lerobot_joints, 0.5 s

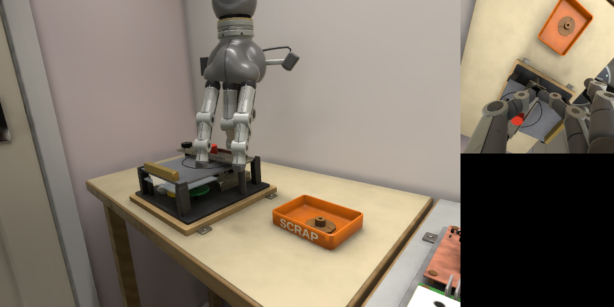R joints -41 35 -73 106 16 81 96, 544 -115 922, 1 4 -100, -97 -26 -2, 2, tips 0 -15 176, 30 97 175, 0 11 178, -30 98 175. Torso joints 625. Camera 138 -383 1028, 79 56 -25, 57 -82 -7
{"j1.pos": -41.0, "j2.pos": 34.9, "j3.pos": -73.5, "j4.pos": 106.4, "j5.pos": 15.9, "j6.pos": 80.9, "j7.pos": 96.0, "grip.pos": 2, "thumb_x.pos": 0.0, "thumb_y.pos": -14.7, "thumb_z.pos": 175.8, "index_x.pos": 30.3, "index_y.pos": 97.4, "index_z.pos": 175.4, "middle_x.pos": 0.0, "middle_y.pos": 10.9, "middle_z.pos": 177.8, "ring_x.pos": -30.3, "ring_y.pos": 97.5, "ring_z.pos": 175.1, "t1.pos": 625.1}

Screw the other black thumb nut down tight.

{"j1.pos": -44.7, "j2.pos": 50.7, "j3.pos": -87.8, "j4.pos": 106.0, "j5.pos": 24.9, "j6.pos": 96.2, "j7.pos": 139.2, "grip.pos": 0, "thumb_x.pos": 0.0, "thumb_y.pos": -10.0, "thumb_z.pos": 173.9, "index_x.pos": 30.3, "index_y.pos": 97.9, "index_z.pos": 174.7, "middle_x.pos": 0.0, "middle_y.pos": 3.3, "middle_z.pos": 175.1, "ring_x.pos": -30.3, "ring_y.pos": 98.4, "ring_z.pos": 174.9, "t1.pos": 625.2}
